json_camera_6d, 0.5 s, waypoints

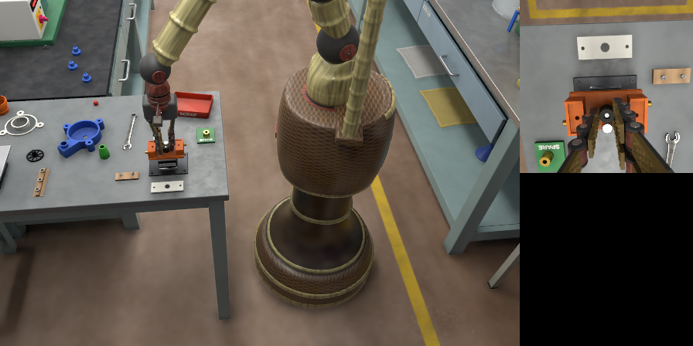R -283 -84 1473, -4 67 74, -99 6 -11, 18. Base. Camera 1974, 2 -67 -74
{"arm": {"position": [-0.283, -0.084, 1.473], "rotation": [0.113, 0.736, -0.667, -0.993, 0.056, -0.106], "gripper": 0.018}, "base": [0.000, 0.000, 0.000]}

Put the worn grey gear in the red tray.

{"arm": {"position": [-0.282, -0.109, 1.448], "rotation": [0.114, 0.736, -0.667, -0.993, 0.056, -0.107], "gripper": 0.000}, "base": [0.000, 0.000, 0.000]}
